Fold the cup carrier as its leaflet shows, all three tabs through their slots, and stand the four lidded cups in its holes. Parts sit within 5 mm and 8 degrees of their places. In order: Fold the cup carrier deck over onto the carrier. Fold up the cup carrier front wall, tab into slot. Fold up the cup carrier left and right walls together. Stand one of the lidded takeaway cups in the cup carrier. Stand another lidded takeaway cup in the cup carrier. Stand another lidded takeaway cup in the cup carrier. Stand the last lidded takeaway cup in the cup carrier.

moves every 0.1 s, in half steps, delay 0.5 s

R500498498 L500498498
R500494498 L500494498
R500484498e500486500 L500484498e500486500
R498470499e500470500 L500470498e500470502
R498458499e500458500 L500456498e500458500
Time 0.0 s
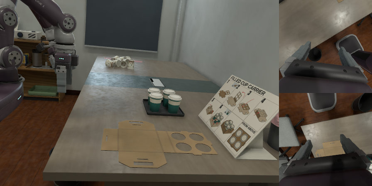C518 R438565447500600500490500599094e391475410 L413571534541590484444511418094e368471499

R498448499e498456499 L498446499e496456493
R500448498e498454499 L498446499e496456493
R500454498e500456500 L500454498e500456500
R500456498e500456500 L500456498e500456502
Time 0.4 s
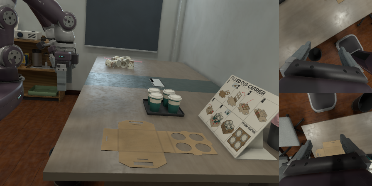C518 R439564447500600500490500599094e391474409 L413570534541590484444511418094e367470499

R500456500e500456500 L500456498e500456502
R500456498e500456500 L500456498e500456500
R500456498e500456500 L500456498e500456500
R500456498e500456500 L500454498e500456500
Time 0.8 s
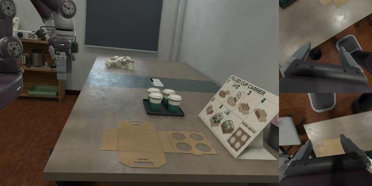C518 R438552447500600500490500599094e391465409 L413558534541590484444511418094e367461498

R500456498e500458500 L498456499e500456502
R500460498e500458500 L498462499e501458504
R500470498e503462503 L500470498e504462509
Re502478501 Le504476507
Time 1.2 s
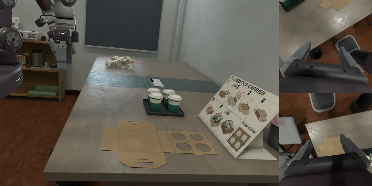C518 R438543447500600500490500599094e391455409 L413549534541590484444511418094e367452498

hold
R498498499
hold
hold
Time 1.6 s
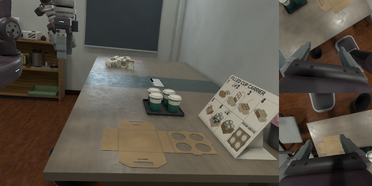C518 R439535447500600500490500599094e391446409 L413541535541590484444511418094e367443498

hold
B505499496
B514496486
L503498497 B526493474
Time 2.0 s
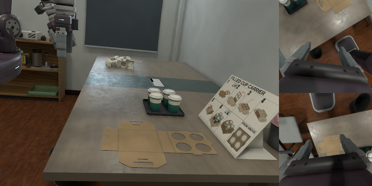C518 R438534448500600500490500599094e391443410 L413540534541590484444511418094e368440499

B538490463
B548487454
B555484447
B560482442
B562481438
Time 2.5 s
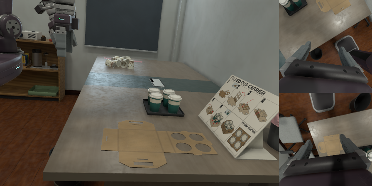C518 R440533446501600500491500600094e393443409 L416539533541590483443511419094e371440499

B563480437
B561481440
B557483445
B550486451
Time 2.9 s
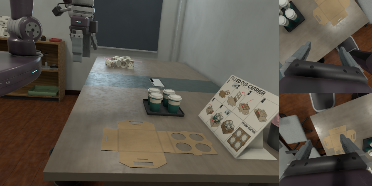C518 R461534430500600500504500600094e408443400 L448540520538590478433511427094e398440492

B542488459
B531491469
B519495481
hold
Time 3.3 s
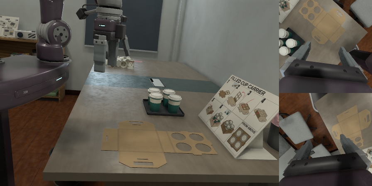C518 R484534404500600500522500597094e427443384 L488540495533590472420511440094e433440476

hold
hold
hold
hold
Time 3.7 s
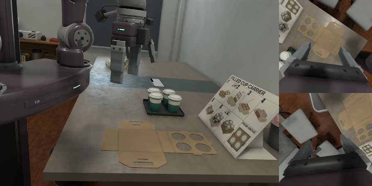C518 R497534386500600500533500594094e437443371 L511540475530590468414511450094e455440462

hold
hold
hold
R495504505502502500460 L502502500500500500460
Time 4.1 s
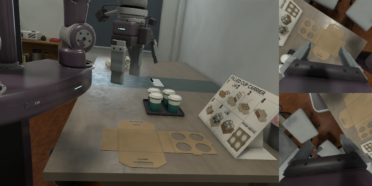C518 R497533383501600500535500594094e438443370 L514539472529590468413511452094e458440460

R493530524509510504460 L534524496500506498460
R490558547514520507460 L568548492501510494460
R489572560518526508460 L586562490501512494460
R486576563521526510460 L588564490501512494460
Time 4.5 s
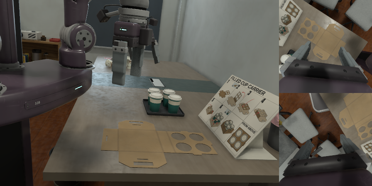C518 R498534382500600500535500594094e439443370 L515540471529590468413511452094e458440460

R484574563521526510485 L586562488500510492460
R482574564520528508500 L583562487500510490500
R482572564520528508500 L581562487500512490500
R482572564520528508500 L581562487502512489460
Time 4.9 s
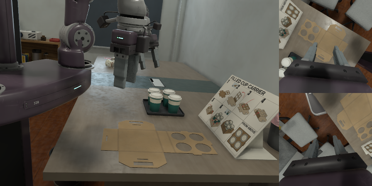C518 R497538386499600504540497592049e442445371 L519543471529590467412512454054e466442465

R484572563520528508500 L583564487502510489500
R484572563518528508500 L583566487502510489500
R484572565518528508500 L581564487502510489500
R484572565518528508500 L581564487501510487500
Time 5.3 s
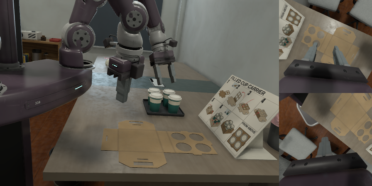C518 R495554400493598518557489581000e451451376 L538557469529589464409515462053e486452472

R484570563518528508500 L581564485501510487500
R484568563518530508500 L581566485501510487500
R484570565518530508500 L581566485501510487500
R484570565518530506500 L578568484501510485500
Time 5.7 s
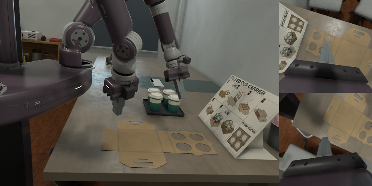C518 R491572415492594533575484564000e460460382 L558573466531587462406521472000e503466474

R484570563518530506500 L578568484501510485500
R483568561518530506500 L578568482501508485500
R483568559517530504500 L577568480502508483500
R482562554517528502500 L570564482502508483500
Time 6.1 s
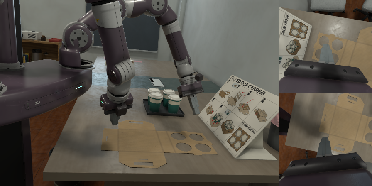C518 R488587429493589546588484545000e466474389 L576587463534585460406527480000e515484474

R487538534511518502500 L542540488
R495512513 L518514496501502494500
R499500502 L504498499
hold
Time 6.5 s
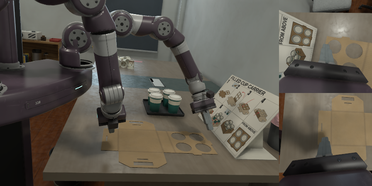C518 R485601441498583555595485526000e466490397 L591601461536583457407534487000e524506472

hold
hold
hold
R496498499
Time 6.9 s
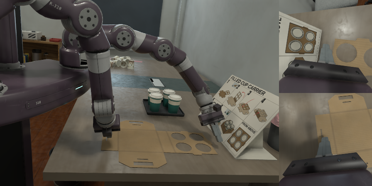C518 R483612451505579562599487510000e464501401 L603612457540580456409541492000e526523471

L496494499
R495496497
hold
R498498499
hold
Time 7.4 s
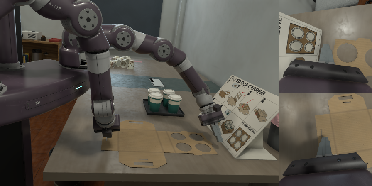C518 R483612451505578562599486510000e464501401 L603612457541580456410542492000e526523471

R498502500 L496500499
R490522502 L493516497500498500500
R484540502 L493534496
R488538501 L495534495
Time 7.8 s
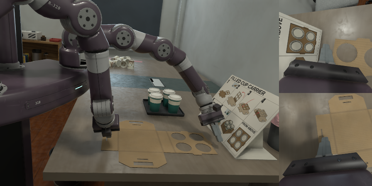C518 R482612450505578562599486510000e463501401 L603612457541580456410542492000e526522471

R496522499 L495520497
R498512499 L498510499
R498508499 L498508499
R498510499 L498506500
R498512499500502500500 L498506500
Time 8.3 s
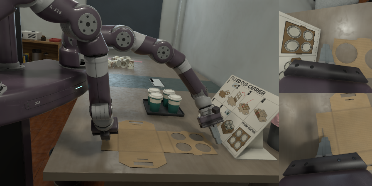C518 R481616451505578562599486510000e463505402 L602616457541580457410542491000e526526470

hold
hold
hold
L481502498
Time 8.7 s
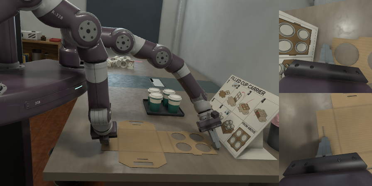C518 R480619451505578562599486510000e464508403 L602619457541580457410542491000e525530470

L469500497
L470500497
L483496498
L487488497
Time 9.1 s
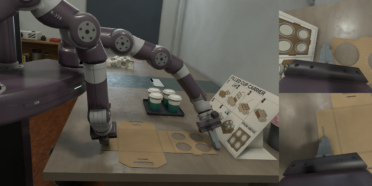C518 R480619451506577563599486509000e464509402 L602619457542580456410542491000e525531470

R498512499498500499500 L489474496
L487460497
L483448498
L477436497499502506500
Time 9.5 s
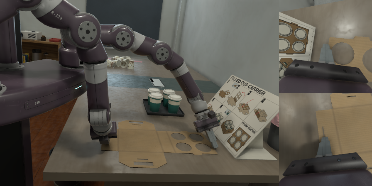C518 R480619451505577563599486509000e464509402 L599619457543579457410543491000e525526471

L468426495498502511500
L458422495498500519500
L449422493496500528500
L439426492496502534500
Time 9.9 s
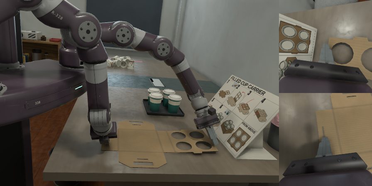C518 R480619451505577563599486509000e464508402 L599614457543580457410543491000e525520471

L430432492496502536500
L420442492496500536500
L411454490495500532500
L405470489497502521500
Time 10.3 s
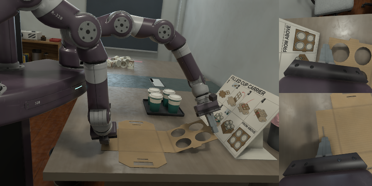C518 R480619451505577563599486509000e464509402 L595601456540581457409540491000e524503470

L405480489
L405488489
L405498489
L407506491
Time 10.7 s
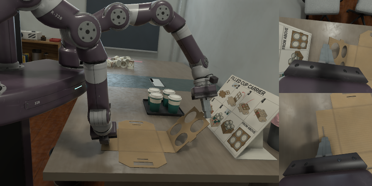C518 R480619451505577563599486509000e464509402 L581584455520587455402517490000e520488470

L416512491
L445510494
L477504497
hold
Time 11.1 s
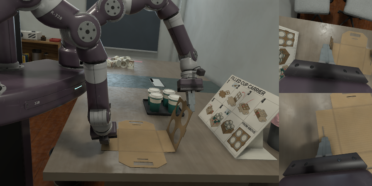C518 R480619451506577563599486509000e464509402 L562579453512588454401508490000e512476469

L498500499
hold
hold
hold
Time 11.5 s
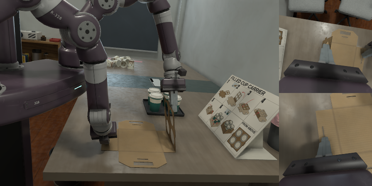C518 R480619451506577563599485509000e464509402 L546581452512588454401508490000e507470469

hold
hold
L501502498
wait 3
L498524499499500506540
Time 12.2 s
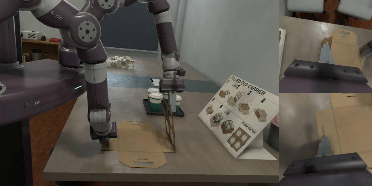C518 R480619451506578563599486509000e464509402 L545581451511588454401507490000e507470469

L494548499499500513540
L483564498498500517540
L472560496499500521540
L455558494498500525540
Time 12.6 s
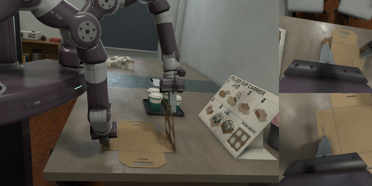C518 R480619451506578563599486509000e464508402 L546582451511588454401507491000e507471469

L444556490498500527500
L442558491498500525500
L450558489499500523500
L472554486
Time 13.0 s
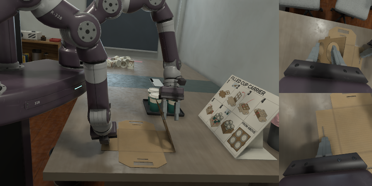C518 R481619451506578563599486509000e463508402 L543591451502588453400497491054e512478470

L492548483
L490540484499498494500
L480530484495498489500
L466520485494498483500
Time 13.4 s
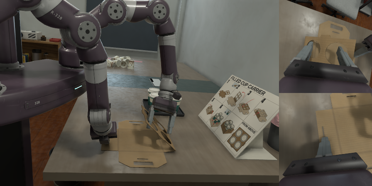C518 R481619451506578563599486509000e464508402 L532604449485586451403478491080e517489471

L456510488493498479500
L452506487490498476500e480504519
L449504483486498476500e479512525
L450504481484498477500
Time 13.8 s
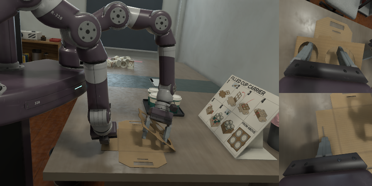C518 R481619451506577563599486509000e464508402 L529614446484585450403476491080e520498470

L454506480484498477500
L472506484490500484500
L488508491
L496510493
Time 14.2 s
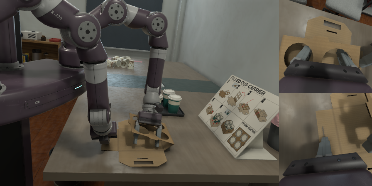C518 R481619451506577563599486509000e464509402 L521617443498583445401491491080e517500473

L499510494
L499508494494498501500
hold
L498508492
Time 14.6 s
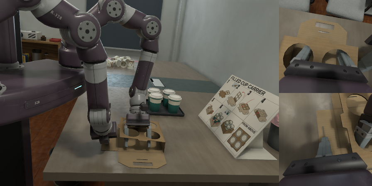C518 R481619451506578563599485509000e464508402 L514619441509579440400504491079e512504477

hold
hold
R498502499 L499510494489500498500
R494492499499500502500 L499512494485500499500
